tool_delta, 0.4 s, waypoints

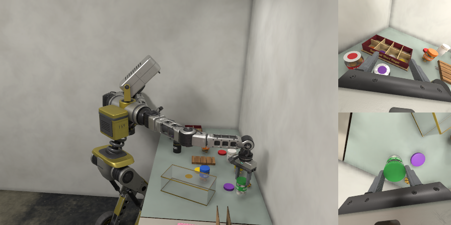R 388 826 1245, 0 100 0, -62 0 78, 55. L 53 805 1913, 91 34 24, 26 0 -97, 84. Base. Camera 938, 1 35 94, 100 -2 0

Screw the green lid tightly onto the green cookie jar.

R492574437500500417490 L415522443463500513500 B500500500
